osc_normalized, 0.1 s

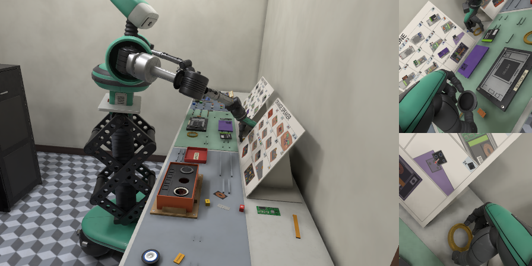R 614 -162 815, 2 0 -100, 100 0 2, 37, tips 15 9 124, 15 78 125, 6 44 73, -10 40 65, -21 39 59. L 406 209 929, 0 0 -100, -77 64 0, 25, tips 17 -19 107, 16 -73 108, 7 -45 63, -10 -43 55, -22 -42 51. Base. Camera 107 -1372 1347, 19 91 -37, 98 -18 5

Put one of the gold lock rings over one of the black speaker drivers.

[0.000, 0.001, 0.013, 0.000, 0.000, 0.000, 0.56, 0.000, 0.007, -0.003, 0.000, 0.000, 0.000, 0.000, 0.000, -0.009, 0.000, 0.000, -0.008, 0.003, 0.003, -0.008, 0.000, 0.000, 0.000, 0.000, 0.000, 0.000, 0.80, 0.000, 0.000, 0.000, 0.000, 0.000, 0.000, 0.000, 0.000, 0.000, 0.000, 0.000, 0.000, 0.000, 0.000, 0.000, 0.000, 0.000, 0.000]
